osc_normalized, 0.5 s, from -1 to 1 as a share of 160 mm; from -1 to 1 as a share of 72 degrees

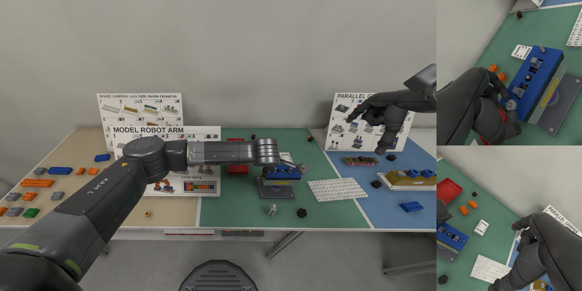R 370 -367 1214, 0 0 -100, 100 -1 0, 71, tips 15 -12 123, 15 105 124, 6 43 74, -10 40 66, -21 39 59. L 434 -193 967, 0 0 -100, -86 51 0, 11, tips 18 -28 107, 18 -64 108, 7 -45 64, -10 -42 57, -22 -42 52. Base. Head 0 45. Camera 74 -4 1468, 71 0 -71, 0 -100 0

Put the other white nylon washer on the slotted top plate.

[0.000, 0.000, 0.000, 0.000, 0.000, 0.000, -0.13, 0.000, 0.088, 0.010, 0.001, -0.086, 0.002, 0.000, 0.000, 0.000, 0.000, 0.000, 0.000, 0.000, 0.000, 0.000, 0.002, 0.009, 0.067, 0.000, 0.000, 0.000, 0.68, -0.003, 0.007, 0.000, -0.001, -0.009, 0.000, 0.000, 0.004, 0.043, 0.003, 0.010, 0.046, -0.005, 0.005, 0.030, 0.000, 0.000, 0.000, 0.000, 0.000]
